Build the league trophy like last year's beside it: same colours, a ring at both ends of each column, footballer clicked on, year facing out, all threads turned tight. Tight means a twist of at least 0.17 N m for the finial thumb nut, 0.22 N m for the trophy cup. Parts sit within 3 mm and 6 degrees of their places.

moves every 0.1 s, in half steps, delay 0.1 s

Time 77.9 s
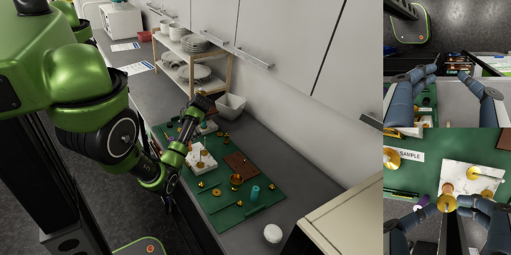C538 R497679460498600502568503427033t500475630i512524631m488524631e474654373 L407676514500600500461500592040t500529645i512472646m488472647e403663423

R522482535518468467500
R529488552527452451500
R533488562531444441500
R528484568530436436500
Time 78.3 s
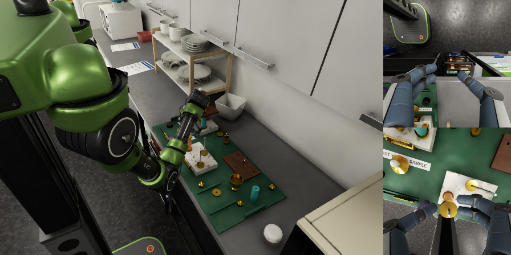C538 R502676468520596517583493445033t500475630i512524631m488524631e473653375 L407676514500600500461500592040t500529645i512472646m488472647e403663423

R524480568529434435500
R515476569525432432500
R508474569522430433500
R496472568520430433500
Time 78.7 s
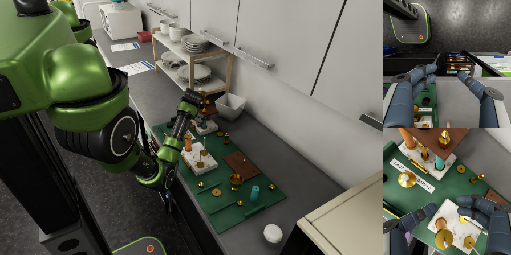C538 R506672481542580543591465476033t500475630i512524631m488524631e470653376 L407676514500600500461500592040t500529645i512472646m488472647e403663423

R487470567516428435500
R477470564513428436500
R469470561511428435500
R459474555509426435500
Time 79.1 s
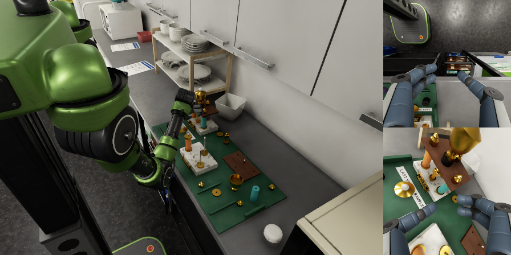C538 R503667493545558568575434507033t500475630i512524631m488524631e468652378 L407676514500600500461500592040t500529645i512472646m488472647e403663423

R453478550506426436500
R446482545500424437500
R440490541497424437500
R434496535495424438500
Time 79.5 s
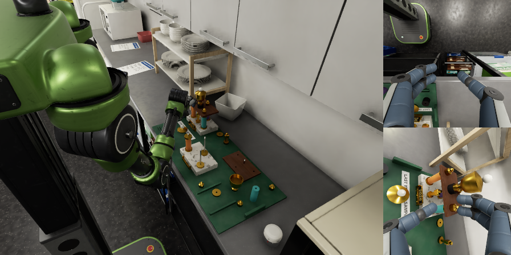C538 R496664501533544584543414528033t500475630i512524631m488524631e466652379 L407676514500600500461500592040t500529645i512472646m488472647e403663423

R431504530495424438500
R431510522491424440500
R429518514486424439500
R431522508484424440500
